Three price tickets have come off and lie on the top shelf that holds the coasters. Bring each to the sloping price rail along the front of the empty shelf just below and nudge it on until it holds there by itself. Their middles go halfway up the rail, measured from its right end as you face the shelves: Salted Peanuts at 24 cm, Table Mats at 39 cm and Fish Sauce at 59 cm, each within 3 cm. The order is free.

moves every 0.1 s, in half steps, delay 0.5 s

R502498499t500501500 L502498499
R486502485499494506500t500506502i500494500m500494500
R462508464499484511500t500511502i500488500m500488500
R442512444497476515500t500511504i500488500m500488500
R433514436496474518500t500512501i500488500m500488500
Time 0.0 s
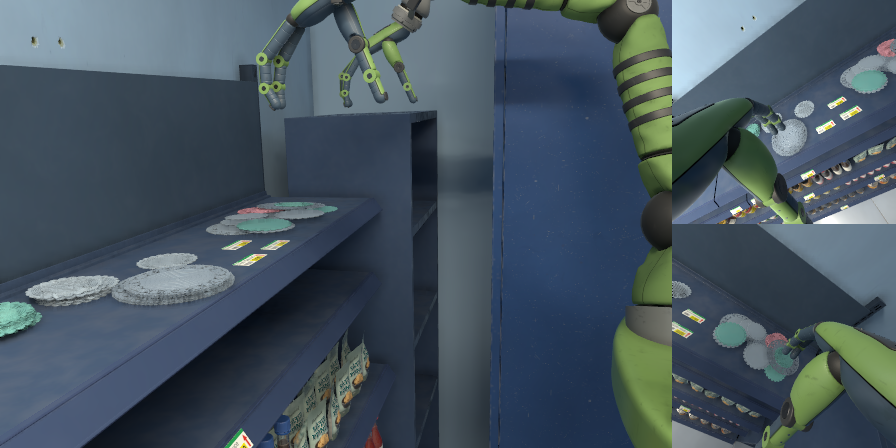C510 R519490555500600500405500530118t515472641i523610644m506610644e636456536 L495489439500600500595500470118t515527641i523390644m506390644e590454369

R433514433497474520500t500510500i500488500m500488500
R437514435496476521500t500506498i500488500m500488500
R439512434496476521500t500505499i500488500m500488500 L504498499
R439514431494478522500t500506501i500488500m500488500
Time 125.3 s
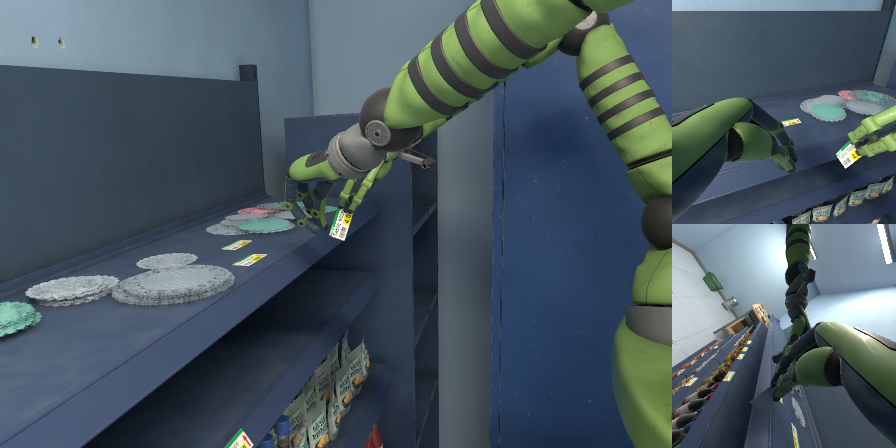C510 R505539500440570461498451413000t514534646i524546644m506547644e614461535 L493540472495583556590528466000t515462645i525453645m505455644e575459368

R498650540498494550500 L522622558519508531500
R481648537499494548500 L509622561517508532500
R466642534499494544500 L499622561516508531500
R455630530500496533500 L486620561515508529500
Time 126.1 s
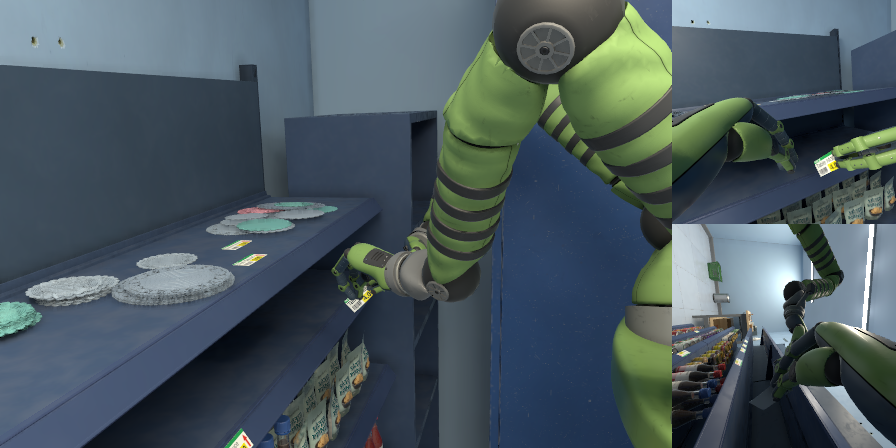C510 R510581512416532455529456415000t514534646i524546643m506547644e586487551 L503575490475567570571561466000t515462645i525453644m505455644e539482381

R477526533e482540506 L477546546
R484520535500502500500e489532509 L485530547
R486518531 L491520547
R485516527 L495514542
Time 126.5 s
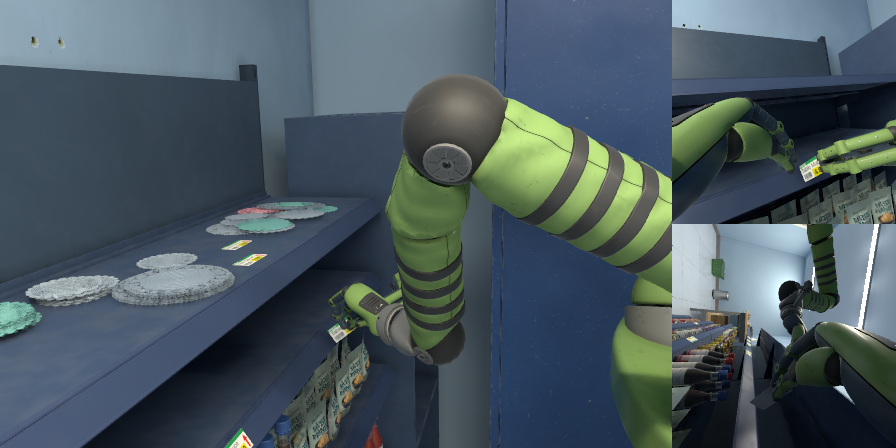C510 R502596516415524454534458415000t514534646i524546643m506547644e575504555 L498592499471559575563571468000t515462645i525453644m505455644e524504391

R486516521 L496510534
R489510516 L499504521
hold
hold
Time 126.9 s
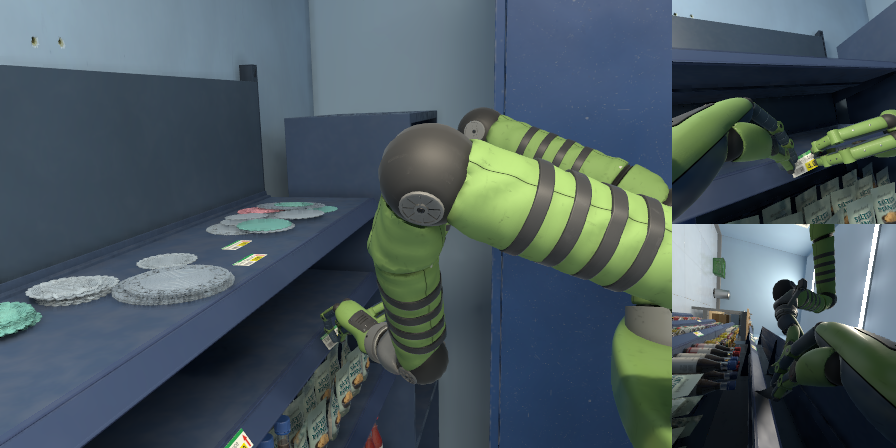C510 R498600521414524454533458415000t514534646i524546644m506547644e573510556 L494599507471559576562572469000t515462645i525453644m505455644e521512397

hold
R502498499
hold
hold
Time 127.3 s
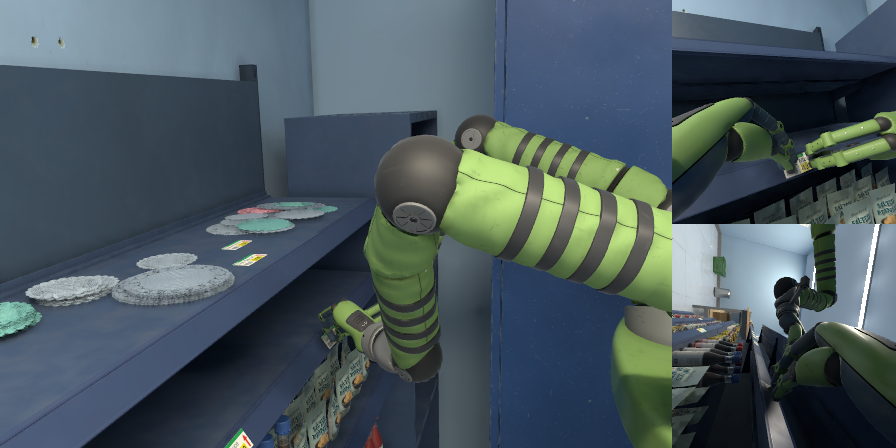C510 R496603524414524455533458415000t514534646i524546644m506547644e572513557 L494600511471559576562572469000t515462645i525453644m505455644e520514401

hold
hold
hold
Rt502513499
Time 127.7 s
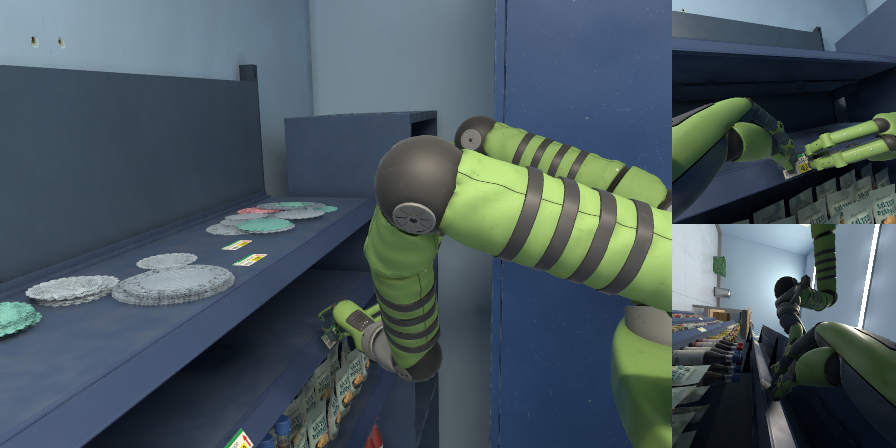C510 R496603524414524455533458415000t514534646i524546644m506547644e572513557 L494600511471559576562572469000t515462645i525453644m505455644e520514401

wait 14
Li500502500
hold
hold
R500496500 L499504508t498505499
L495508519i499501499
R500494500 L491510522
L490510520i499501499
L491508512i499502499
L492506506m500500499
L494504502t499504498
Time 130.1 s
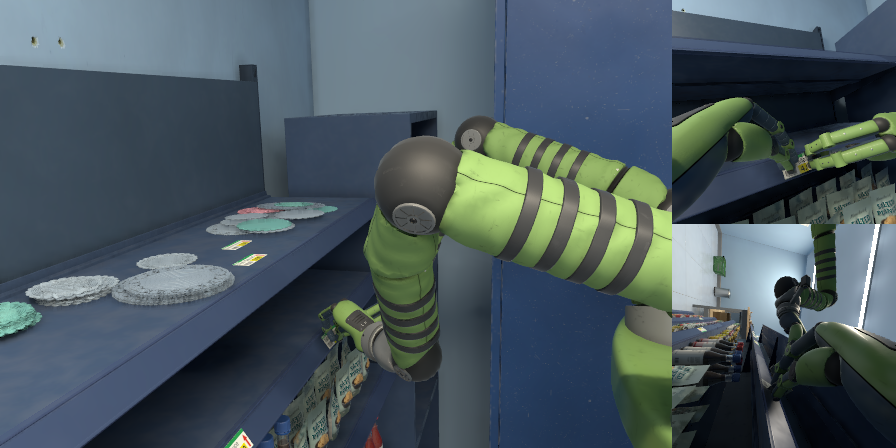C510 R496603524414524455533458415000t515534646i524546644m506547644e572513557 L493601512471559576562572469000t515462645i525453645m505455644e520514402

hold
L497502500t499503499
Lt499505498
Lm500499501
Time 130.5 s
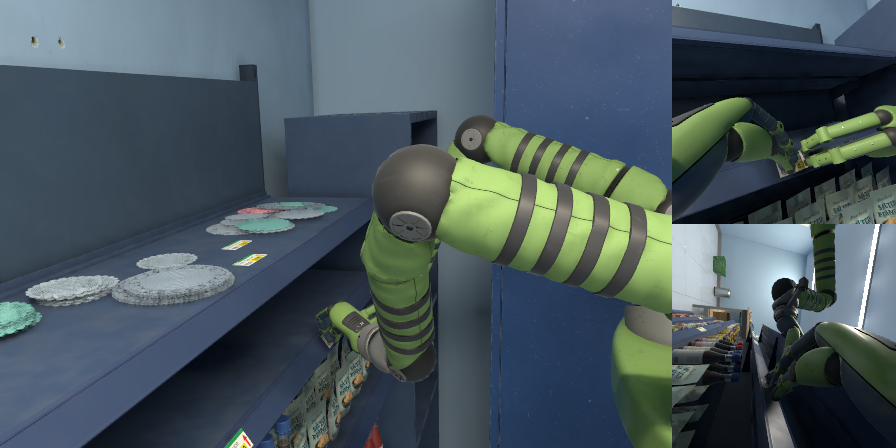C510 R496602525414524455533458415000t515534646i524546644m506547644e572512557 L492602515471559576562572469000t515462645i524453645m505456644e519516404

hold
Lt499506499
Lm500499502
hold
